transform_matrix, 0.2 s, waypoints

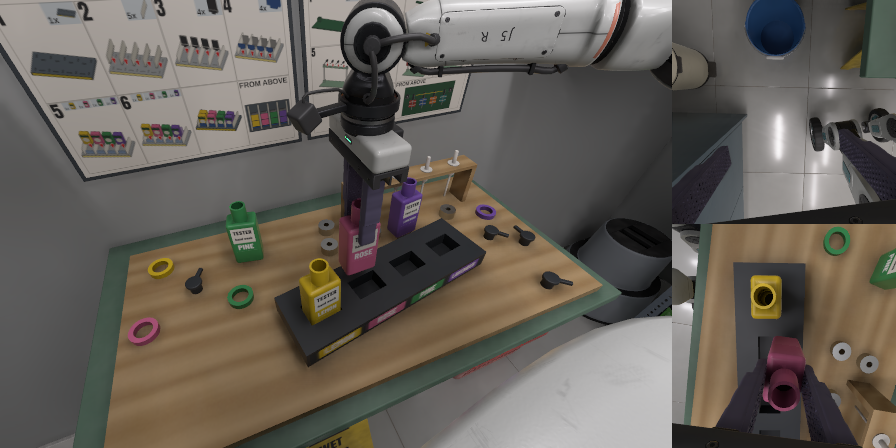R 425 -265 182, 1 0 -100, 99 -14 1, 39. L 250 360 99, 0 0 -100, 0 -100 0, 128. Base. Head -32 42. Camera 141 -45 507, 63 -40 -67, -53 -85 0
right matrix: 0.141 0.990 0.013 0.425 0.990 -0.141 0.001 -0.265 0.002 0.012 -1.000 0.182; gripper: 0.039
left matrix: 1.000 0.000 0.000 0.250 0.000 -1.000 -0.002 0.360 0.000 0.002 -1.000 0.099; gripper: 0.128
base: 0.000 0.000 0.000
head: -0.559 0.730

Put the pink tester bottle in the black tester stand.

right matrix: 0.046 0.999 -0.001 0.403 0.999 -0.046 -0.002 -0.271 -0.002 -0.001 -1.000 0.169; gripper: 0.024
left matrix: 1.000 0.000 0.000 0.250 0.000 -1.000 0.000 0.360 0.000 0.000 -1.000 0.098
